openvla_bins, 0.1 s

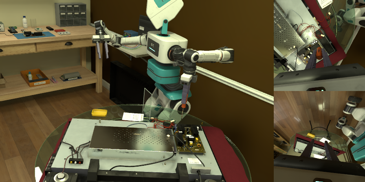R -249 -254 1906, 15 98 -14, 93 -9 35, 46. L 266 53 1426, -6 91 42, 45 -35 82, 23. Base. Camera 888, 6 -91 -42

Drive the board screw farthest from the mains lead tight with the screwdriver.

128 128 128 128 128 128 91 133 128 128 131 92 111 1 128 128 128
